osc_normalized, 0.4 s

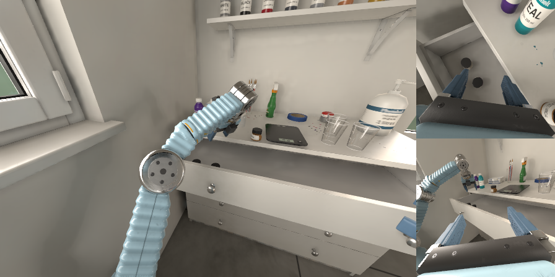R 341 -291 935, 69 72 -7, 72 -69 2, 94. L 604 163 906, 35 42 -84, 77 -64 0, 75. Camera 59 28 1182, 84 28 -46, 32 -95 0

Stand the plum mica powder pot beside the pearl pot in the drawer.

done
